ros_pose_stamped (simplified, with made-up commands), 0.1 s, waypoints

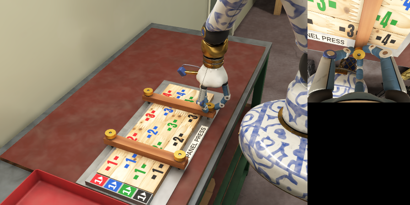R 343 -12 72, 0 0 -100, -29 -96 0, 25, tips 0 -21 146, 20 7 146, -15 13 145. Base. Camera 89 854 722, 38 -72 -58, -90 -44 -3
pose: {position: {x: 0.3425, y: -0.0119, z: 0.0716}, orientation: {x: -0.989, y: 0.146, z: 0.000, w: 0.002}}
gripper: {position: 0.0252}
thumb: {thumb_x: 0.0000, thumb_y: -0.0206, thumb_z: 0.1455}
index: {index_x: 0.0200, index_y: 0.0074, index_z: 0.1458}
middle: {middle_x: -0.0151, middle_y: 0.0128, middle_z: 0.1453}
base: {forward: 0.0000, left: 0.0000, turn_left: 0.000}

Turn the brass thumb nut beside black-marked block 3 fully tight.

pose: {position: {x: 0.3442, y: -0.0124, z: 0.0726}, orientation: {x: -0.989, y: 0.149, z: 0.000, w: 0.001}}
gripper: {position: 0.0107}
thumb: {thumb_x: 0.0010, thumb_y: -0.0066, thumb_z: 0.1395}
index: {index_x: -0.0050, index_y: 0.0064, index_z: 0.1348}
middle: {middle_x: -0.0051, middle_y: -0.0062, middle_z: 0.1363}
base: {forward: -0.0001, left: -0.0002, turn_left: 0.000}
